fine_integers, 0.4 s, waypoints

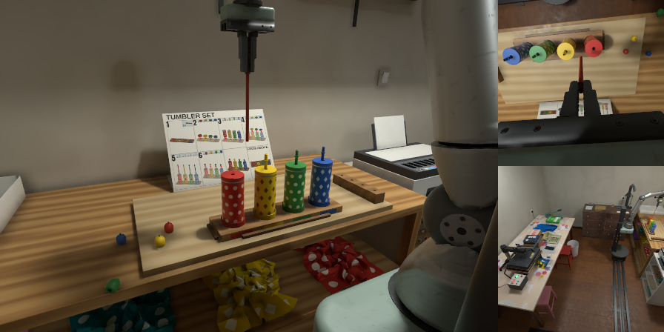R 464 167 429, 0 0 -100, 1 100 0, 6. Base. Camera -148 447 419, 86 -40 -33, -42 -91 1
46367,16690,42908,84,31380,-63,646,0,0,0

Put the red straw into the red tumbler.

45752,20850,40705,65,31379,-5,426,1,10,0
